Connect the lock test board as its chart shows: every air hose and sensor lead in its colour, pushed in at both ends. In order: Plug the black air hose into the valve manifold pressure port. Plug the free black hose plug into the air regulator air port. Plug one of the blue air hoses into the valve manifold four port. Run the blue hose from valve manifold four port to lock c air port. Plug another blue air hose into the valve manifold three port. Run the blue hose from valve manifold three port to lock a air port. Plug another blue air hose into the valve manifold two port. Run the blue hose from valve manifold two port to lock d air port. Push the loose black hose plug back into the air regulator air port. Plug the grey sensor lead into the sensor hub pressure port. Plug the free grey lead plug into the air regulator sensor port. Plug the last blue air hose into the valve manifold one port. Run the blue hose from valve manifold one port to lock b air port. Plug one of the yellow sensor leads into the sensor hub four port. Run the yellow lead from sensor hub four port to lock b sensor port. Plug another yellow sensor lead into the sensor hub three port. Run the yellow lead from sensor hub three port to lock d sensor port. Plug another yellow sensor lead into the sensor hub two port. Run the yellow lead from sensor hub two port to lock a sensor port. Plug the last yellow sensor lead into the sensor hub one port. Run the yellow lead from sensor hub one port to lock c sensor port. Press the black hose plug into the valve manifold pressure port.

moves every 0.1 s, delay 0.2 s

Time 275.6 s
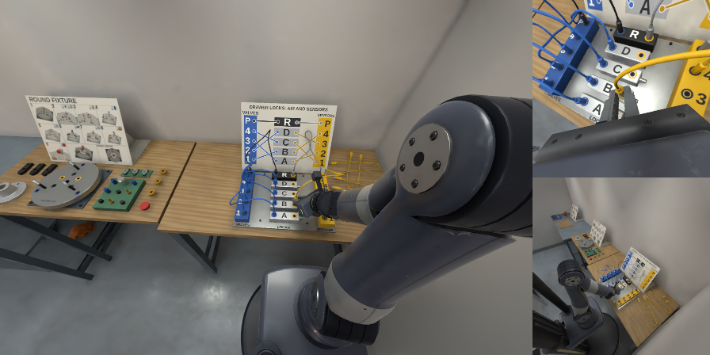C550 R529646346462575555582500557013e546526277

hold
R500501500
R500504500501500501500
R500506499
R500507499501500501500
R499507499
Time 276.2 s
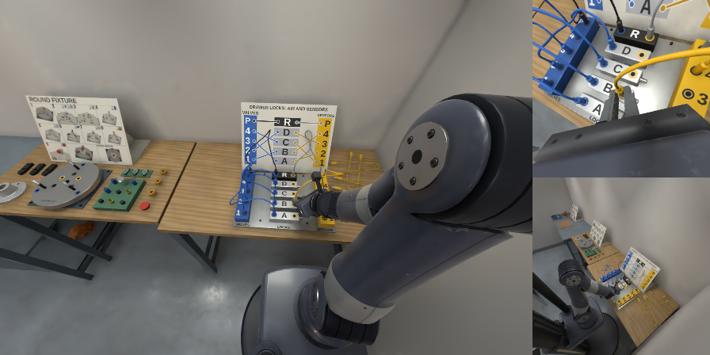C550 R529647346462574555582500557013e546527280

R500506500
R500505500
R500505500
hold
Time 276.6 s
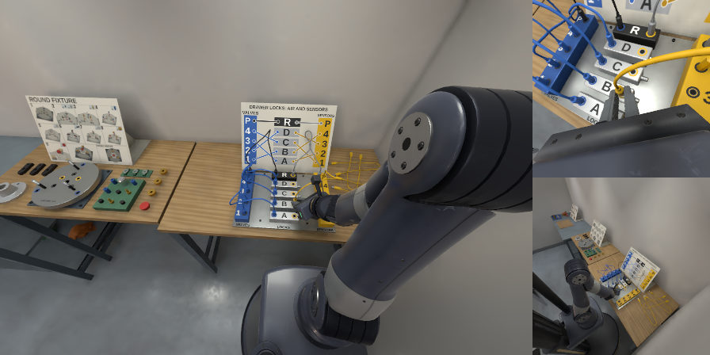C550 R529650346461573556582500557013e547528285

hold
hold
R500505500
R500508500
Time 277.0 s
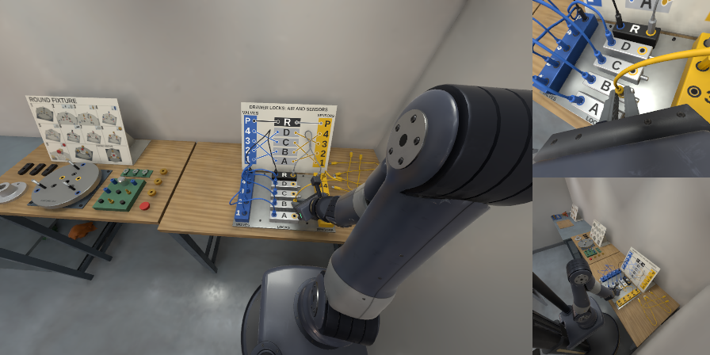C550 R529651346461573556582500557013e547528285

R500510500
R500512500498500500500
hold
hold
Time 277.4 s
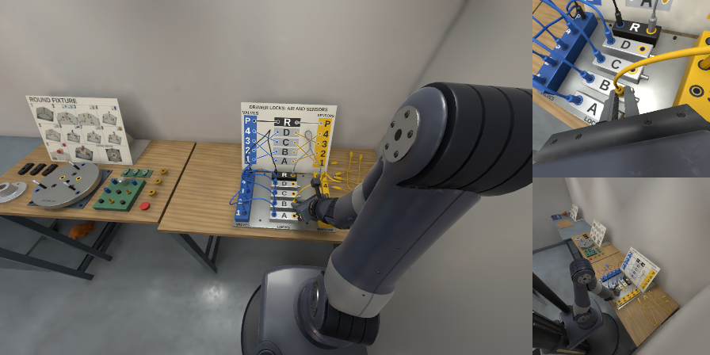C550 R529652346460572557582500557013e548529289

R500505499
R500501499
hold
R500500499
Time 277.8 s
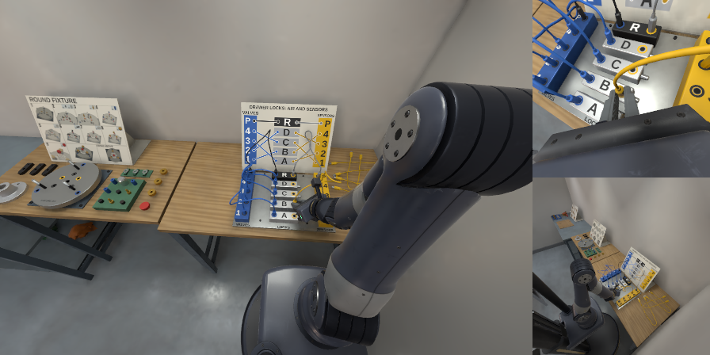C550 R529652346461573556582501557013e548529288

hold
hold
hold
R501500499500500500510
R501500499500500500507
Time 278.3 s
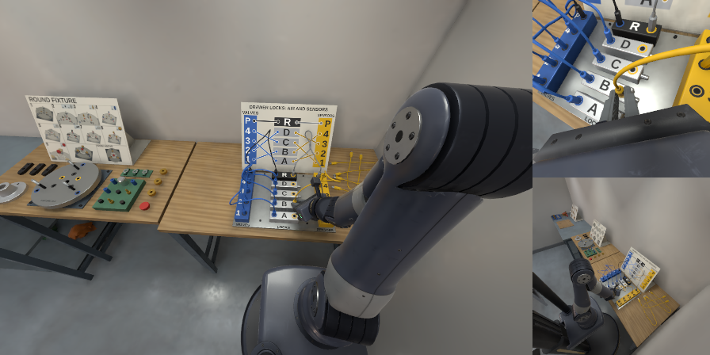C550 R529652346461573556582501557013e548529287

hold
R500500500
R500499500
R501494498
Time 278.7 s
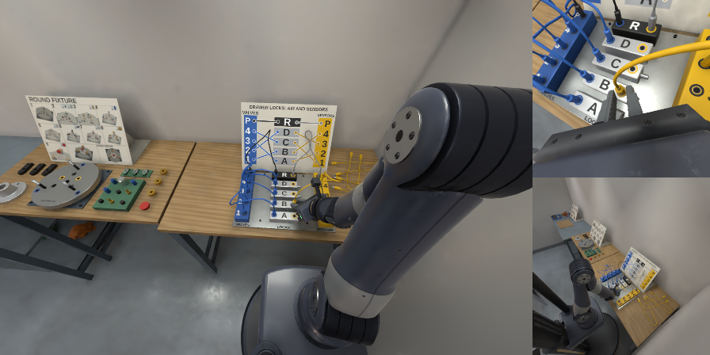C550 R529652345461573556582501557020e548529288

R503488496
R506480492
R509473489499500500500
R511473486498500499500
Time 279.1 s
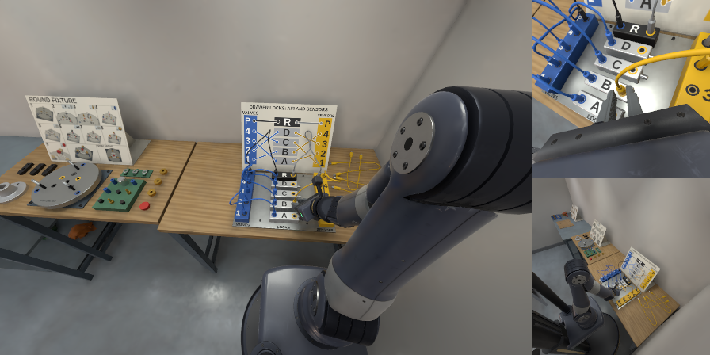C550 R531646343461573555582501557020e547526278

R513477485497500497500
R516482485495500496500
R517486485493501496510
R519489486492504495500
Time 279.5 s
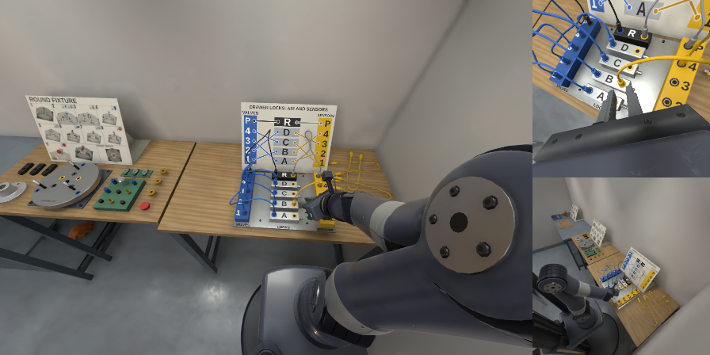C550 R537636337464578551582501557020e541525257

R521490487491508494500
R524491489489512494500
R526493491487514494500
R529492491486517494500
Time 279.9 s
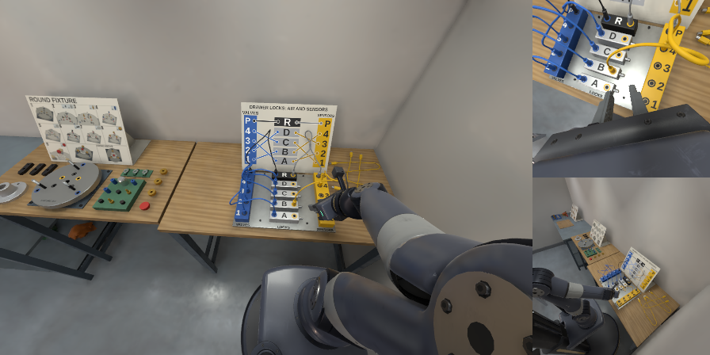C550 R545632332476586544588501547030e536526246

R532492491484520494500
R534492492483523495500
R533494495482524497500
R530497499484524499500
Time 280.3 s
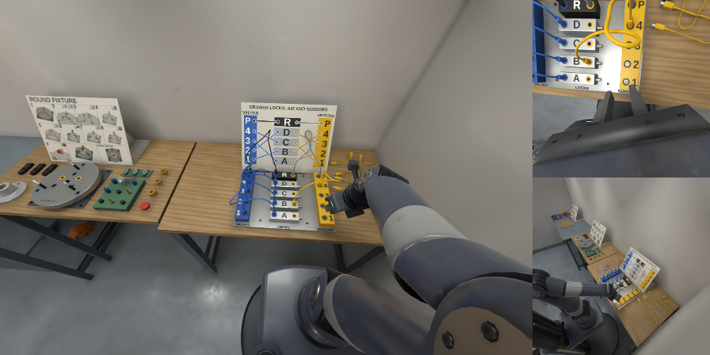C550 R559629328494596528598501520030e536526245

R526500503486524500500
R522501506487524501500
R519502507489523502500
R519503507490522503500
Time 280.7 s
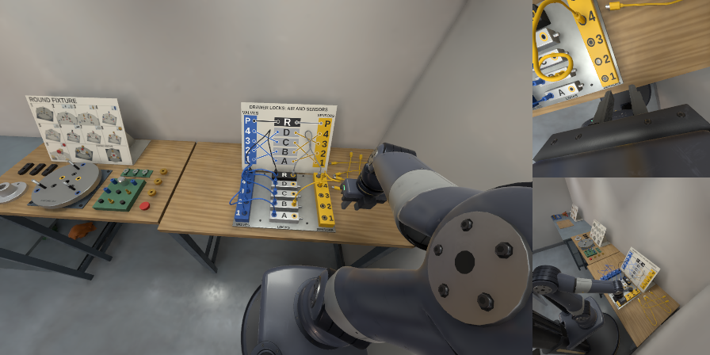C550 R571628329500600504598501479030e541525259

R519502507490522503500
R519502508490522504500
R519502508491522505500
R519502507492522506500
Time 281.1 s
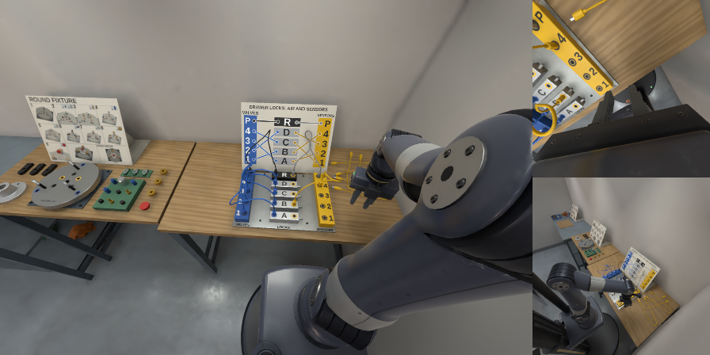C550 R579629332493599490585500447030e549526273

R518503508492522507500
R516504511493523508500
R512505514493523508500
R507507517494523508500
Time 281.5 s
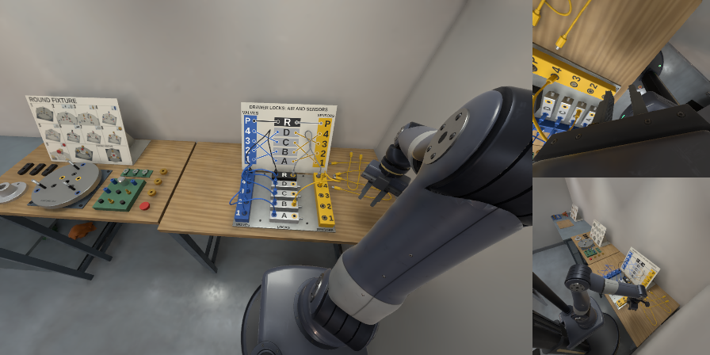C550 R586630336480596483566501425030e558529285

R504510522495524509500
R502511525496525510500
R502512527497527511500
R502513529498529512500
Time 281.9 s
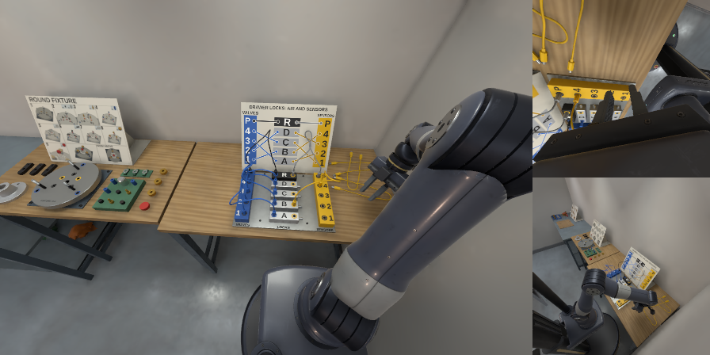C550 R588634345461591486534500406030e569535296

R502515531499529513500
R501517530501527514500
R500518528502523515500
R500519524503519514500
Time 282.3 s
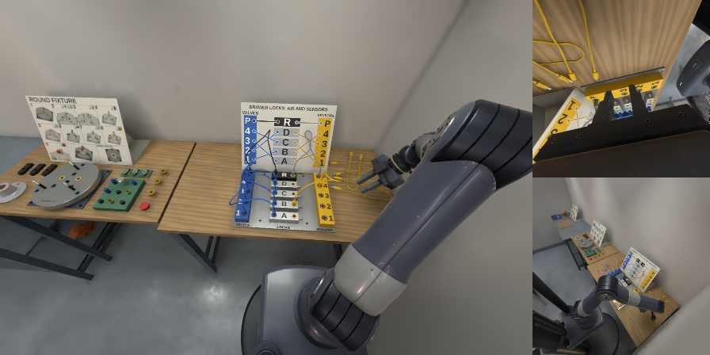C550 R589641358441581504492500400030e579543303

R499519520503514512500
R499514514503509508500
R499509509503506505500
R499504504
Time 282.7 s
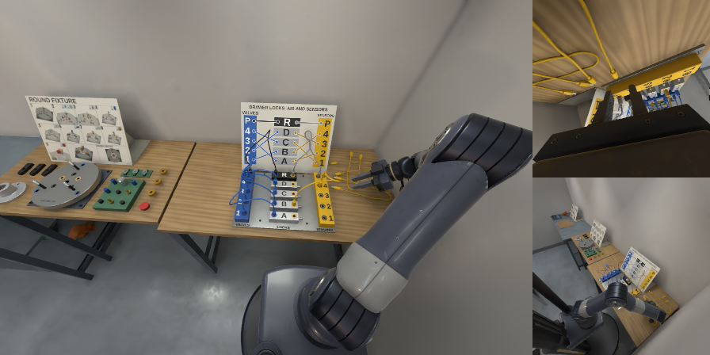C550 R589648368430569521471499404030e587551308

hold
R499499499500500500500
hold
hold
hold
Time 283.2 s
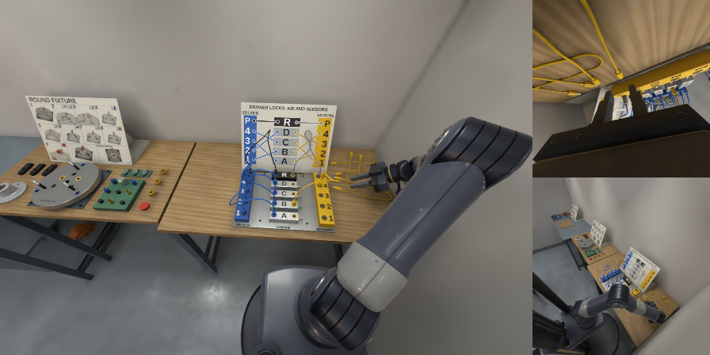C550 R588649369429567523468500405030e588552309

R496503501500500500497
R492507502
R486512504
R482516505500499500500
R483517505
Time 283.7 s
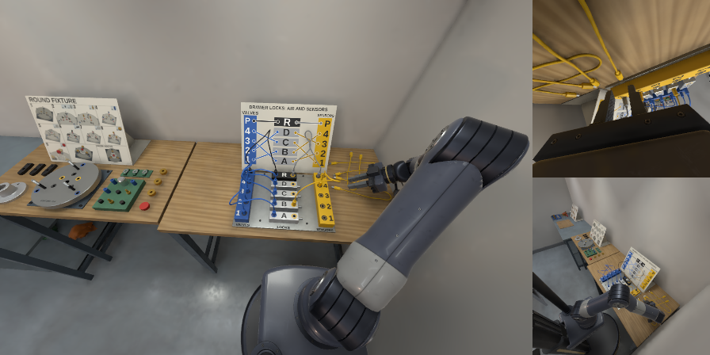C550 R584653370429567523469500405027e587553311

R487516503
R492513502
R495512501
R497509500
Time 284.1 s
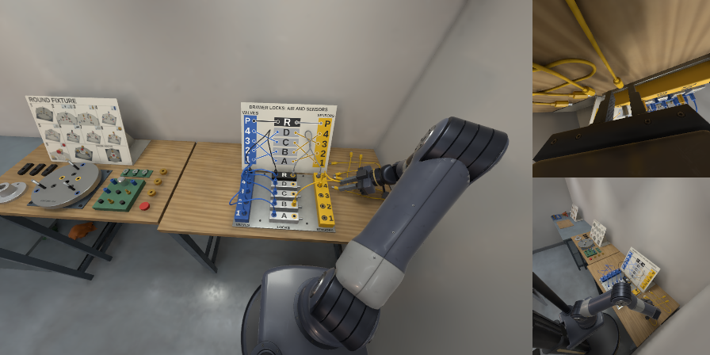C550 R579660372429567523469499405027e587556315

R498505500
hold
hold
R500500499501500500473
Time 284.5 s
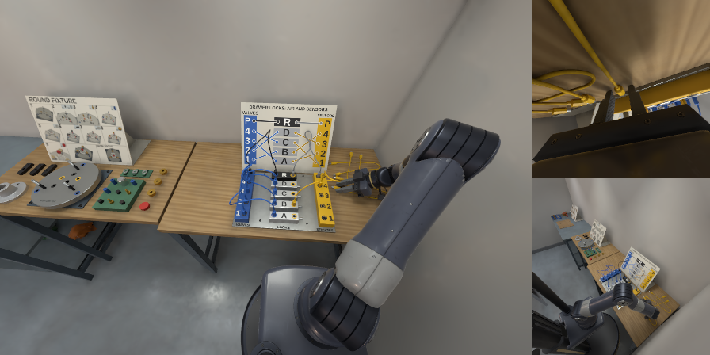C550 R578663372429567523469500405027e587558316

hold
R500499499500500500500
hold
hold
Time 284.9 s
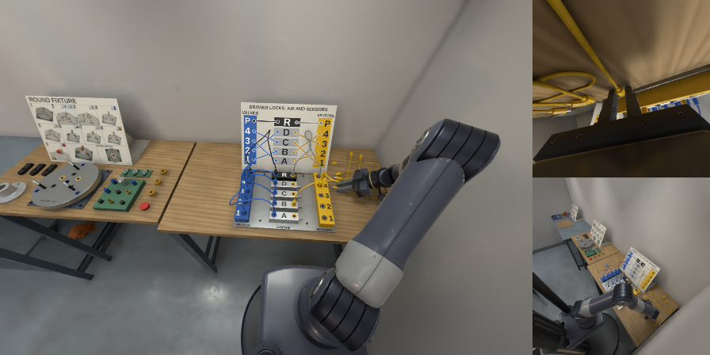C550 R579663372429567523469500405014e587558316

hold
hold
hold
hold
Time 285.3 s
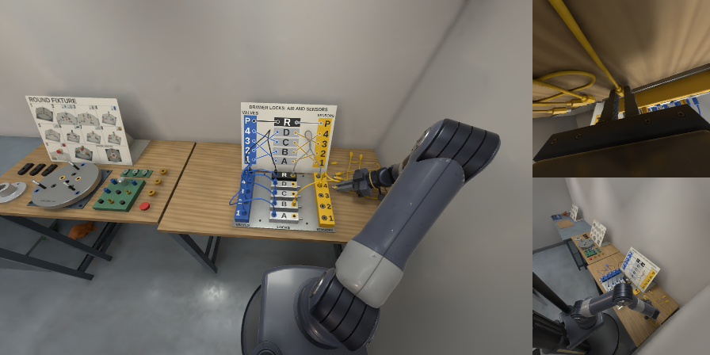C550 R579662372429567523469500405013e587558316

hold
R499496499
R500490499
R502481498499498498500
R505472495499494496500
R508466490498488492500
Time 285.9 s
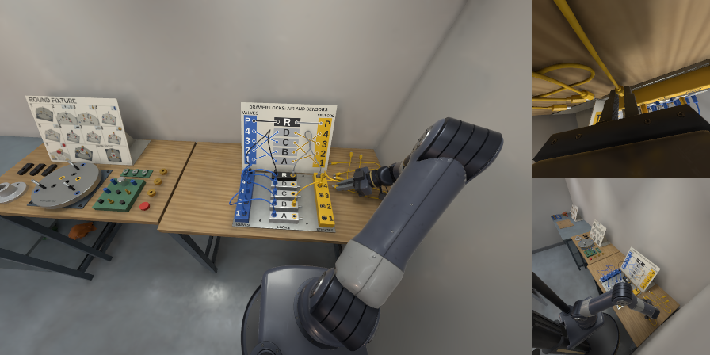C550 R579658372430568522470500405013e585555314

R511464486498482488500
R510469483498477485500
R506476481499473482500
R501482480501470480500
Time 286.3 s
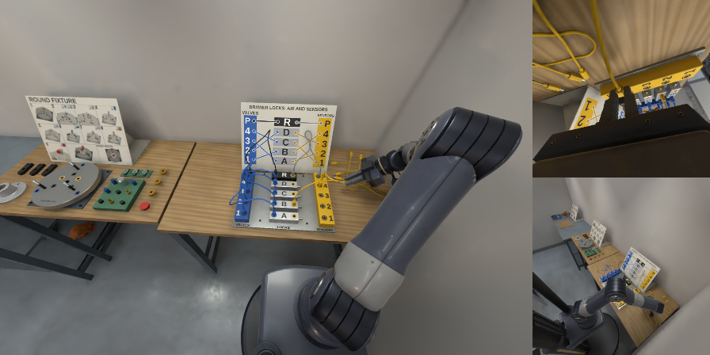C550 R583644366439579504495501400013e579547309

R498488480503469481500
R497491481505471483500
R497491482506473484500
R496492483507475486500
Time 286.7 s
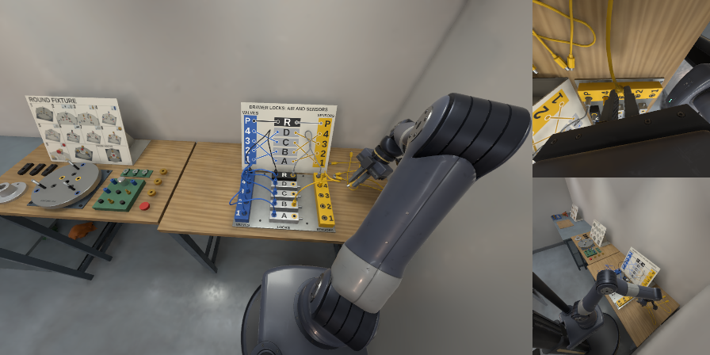C550 R583638357470594487543501410013e567538303

R496493485508476487500
R494495488509476488500
R492497491511476489500
R489499493513476489500
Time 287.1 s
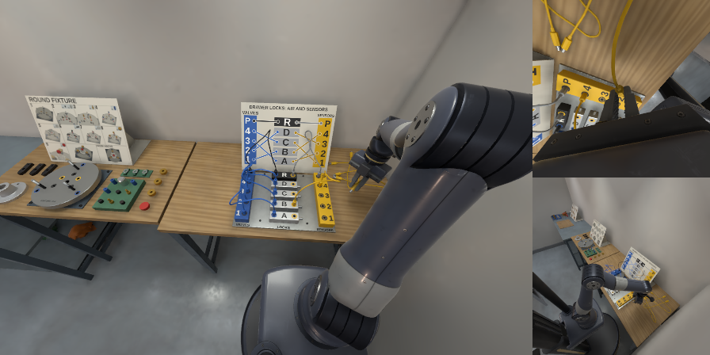C550 R581636352491599491570500429013e557531292

R487501494514475490500
R486502495515474492500
R487502495516474493500
R487501496516476495500
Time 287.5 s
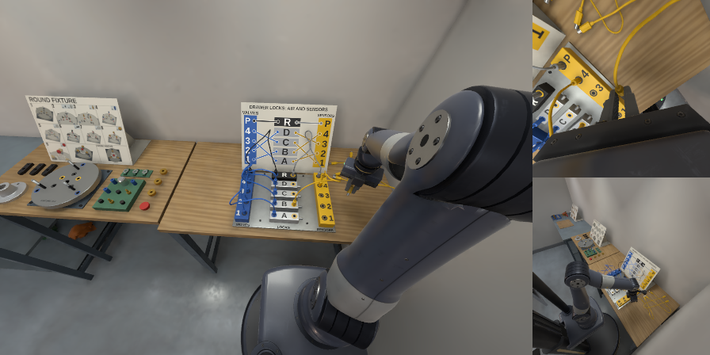C550 R576636349505599512592500460013e549527279

R488501496515478497500
R490501496514480498500
R491501497512483499500
R492502497510485500500
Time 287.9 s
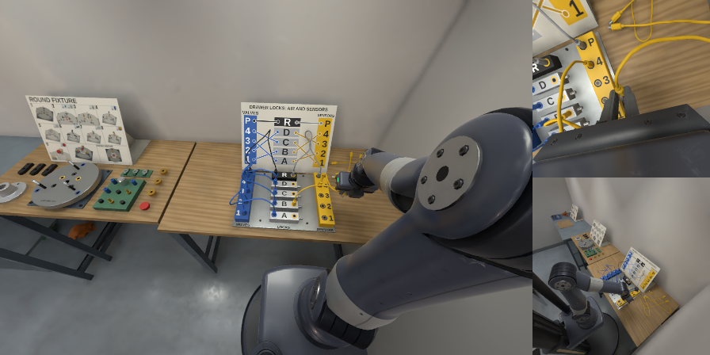C550 R571637347502593536600500493013e546525268

R493502498509486501500
R492503500509488501500
R490505503509489501500
R489507507509491501500
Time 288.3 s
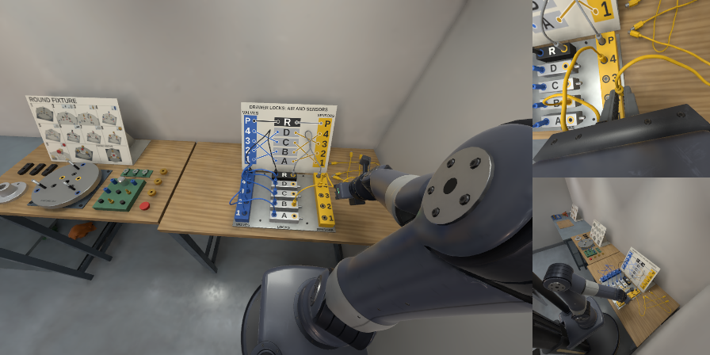C550 R567638347493587549599501513013e545525266

R489508510508494502500
R488509511508495502500
R488509511508495502500
R489509512506496501500
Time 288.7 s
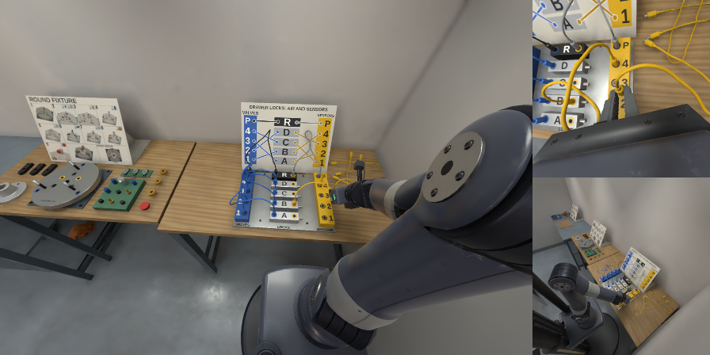C550 R562641351485580559597500524013e548526273

R491509511505497501500
R493507508503498501500
R496505505502499501500
R498502503
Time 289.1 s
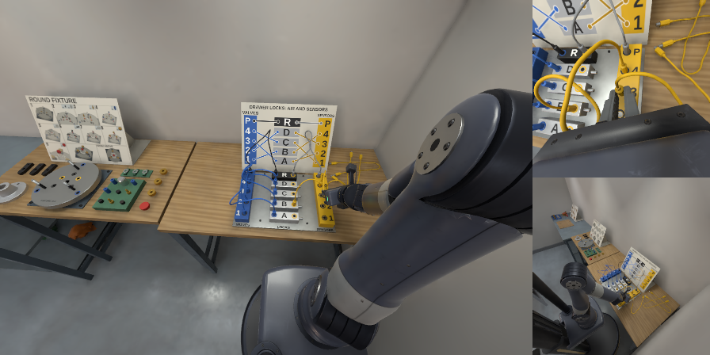C550 R558645355481575563596500528013e552527281

hold
hold
R500500500
hold
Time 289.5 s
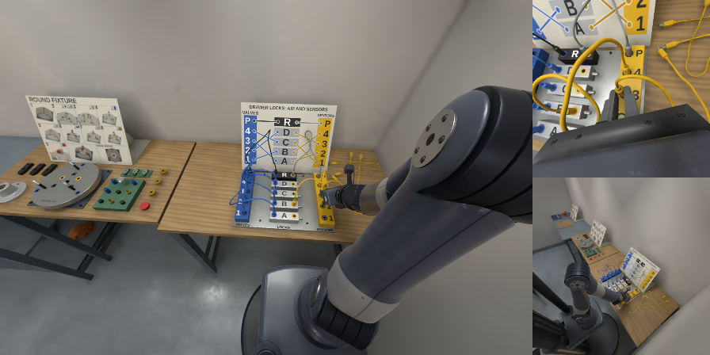C550 R558646356481574564596500528013e552528282

hold
hold
R500502500
R500504500
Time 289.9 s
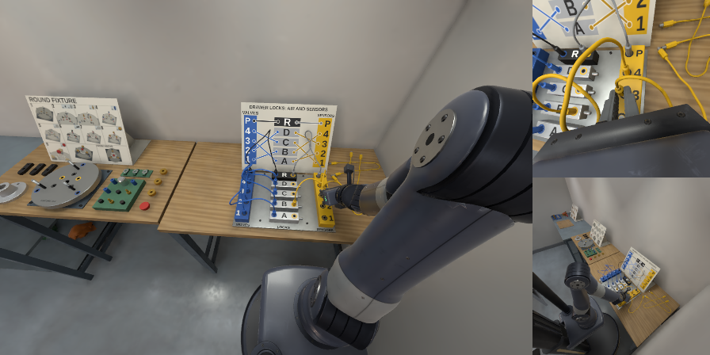C550 R557646356481574564596500528013e552528282

R501506500
R501507500501500501500
R500508500
R500507500
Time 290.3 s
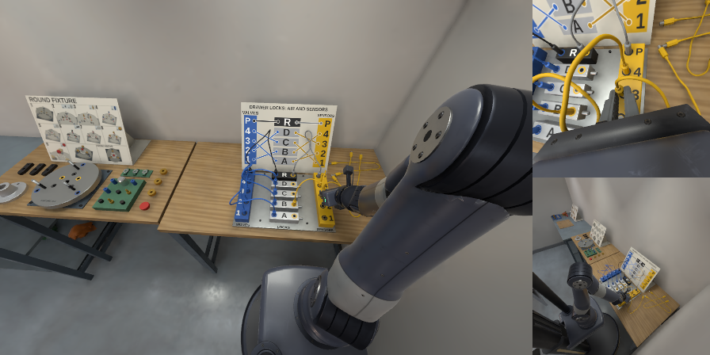C550 R558648356480574565596501528013e554529286

R500505500
R500505499
hold
hold
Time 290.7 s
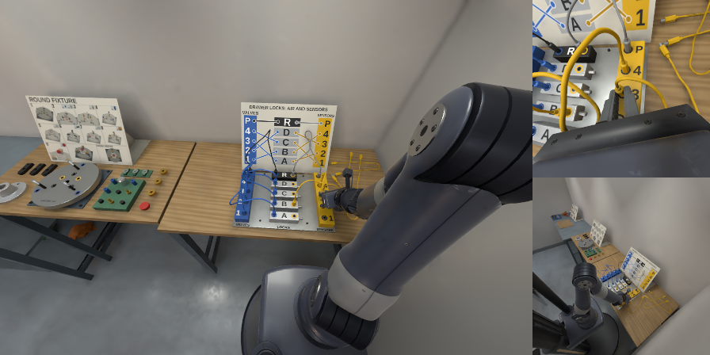C550 R558651357480573565596501528013e556530289

hold
R500505499
R500508499
R500511499
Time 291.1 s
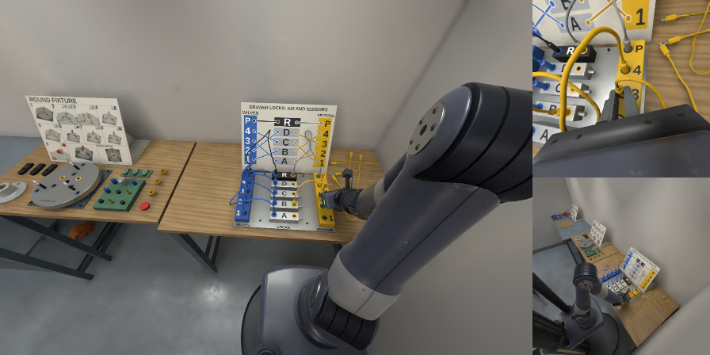C550 R558651357480573566596501528013e556530289

R500512499
R500509499
R500508499
R500505499
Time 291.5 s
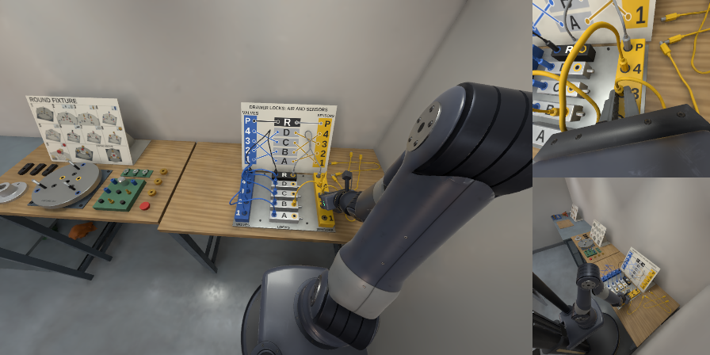C550 R558653357480572567596501528013e558531292

R500501499
hold
R500500499
hold
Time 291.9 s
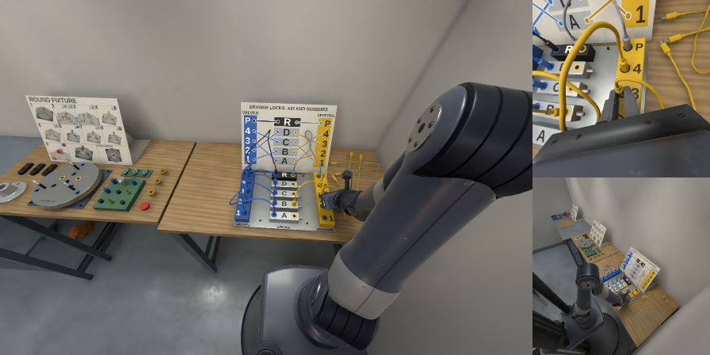C550 R558652357480573566596501528013e557530291

hold
R500500499499499500510
R500500499499499500507
R500500499500500500500
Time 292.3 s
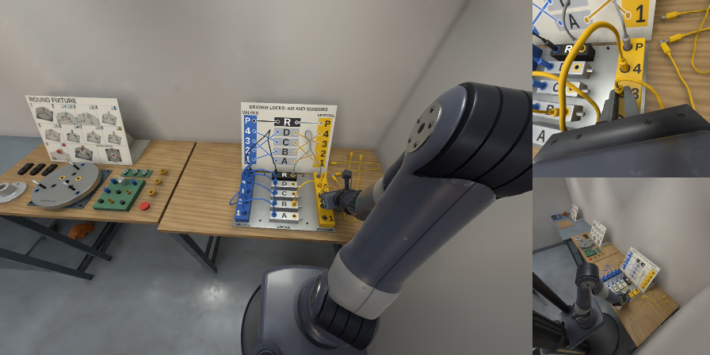C550 R558652357480573565596501529013e557530290

hold
hold
R501495498
R502488495
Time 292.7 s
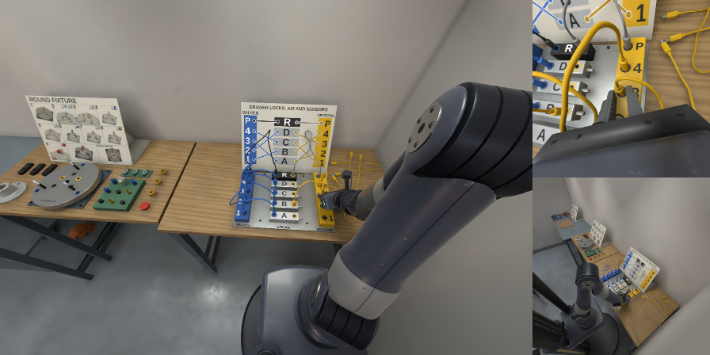C550 R558652356480573565596501529020e557530290

R503480491
R504474488499501500500
R506475487496502499500
R508479488494503498500
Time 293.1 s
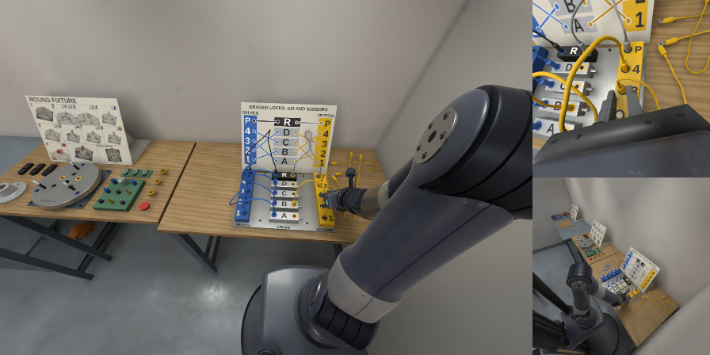C550 R559643352480574564596501528020e552527279

R509485491493503498500
R509490492492504498510
R509492491491505498500
R510491490490505498500
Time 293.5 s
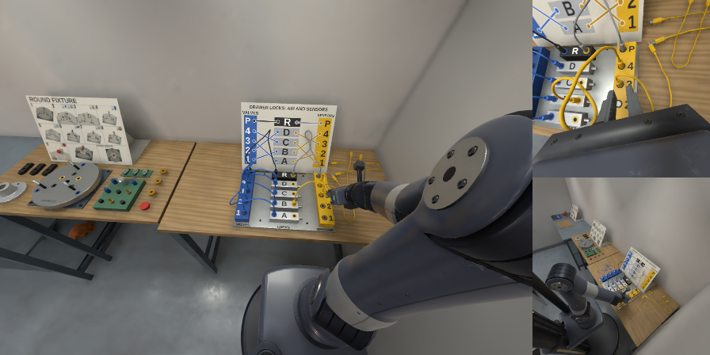C550 R562637348485581557597501524022e546525267

R511491490489506498500
R513491491488509498500
R515491492487513498500
R517492494487516499500
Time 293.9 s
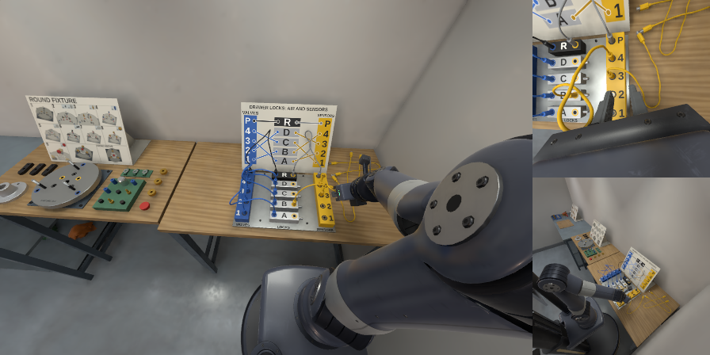C550 R567633344493589545599501514030e543525262

R518492497487520500500
R520492498487525502500
R522492498486528503500
R525492498484531505500
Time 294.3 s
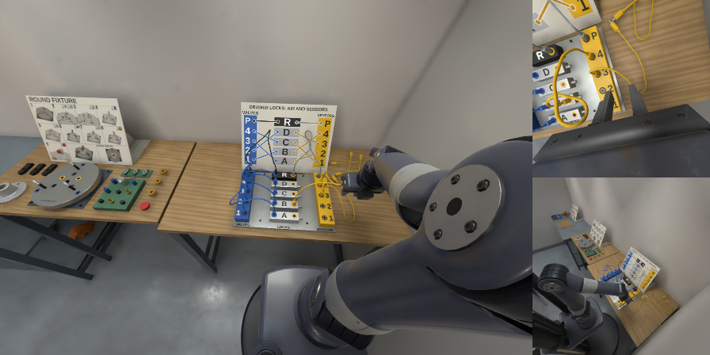C550 R575630342503596526599501484030e544525264

R525492500484533507500
R523493501486533508500
R519496504488533509500
R514500508490532510500
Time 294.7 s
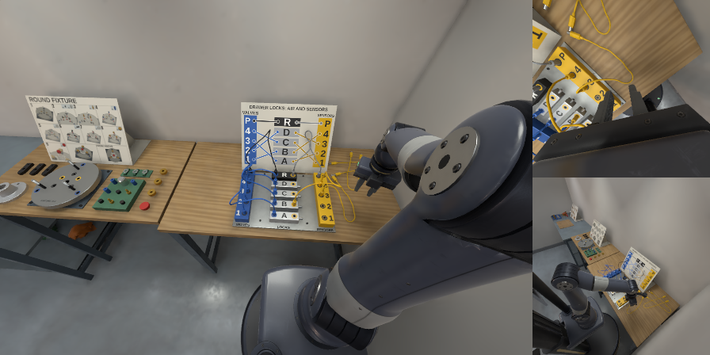C550 R585626342500600502580501440030e550526276

R509504513492533511500
R505507516494534511500
R505509518496536511500
R505509518497537512500
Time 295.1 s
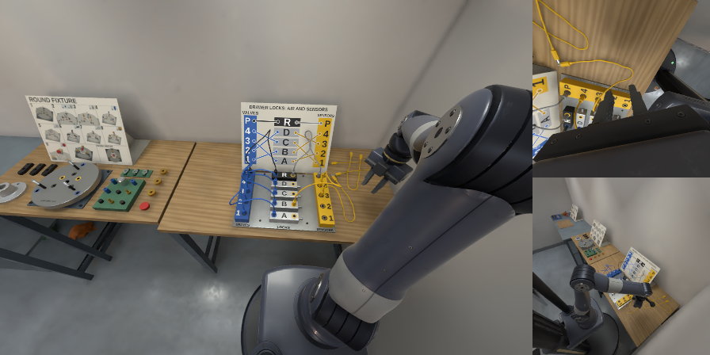C550 R589627348482598493541501409030e560530288

R505509518499538513500
R504509519501538514500
R503510520503538514500
R501512520505536513500
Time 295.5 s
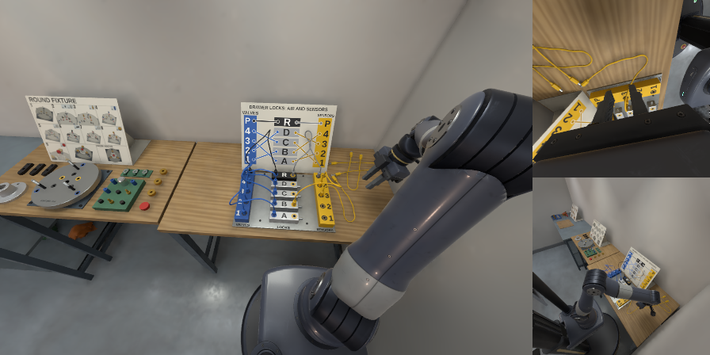C550 R591632356462592506485500401030e569535294

R496516521508535513500
R491521523510534513500
R488523523510530511500
R487523522510527509500
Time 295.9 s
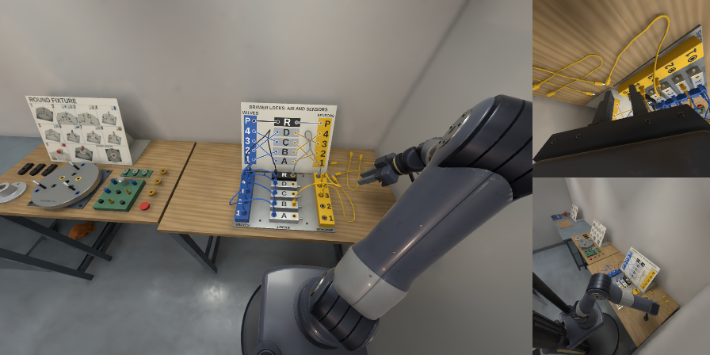C550 R590639366455581537437500423030e573537295

R488520518510522507500
R491516514509518505500
R494510509506513503500
R495506505504507501500
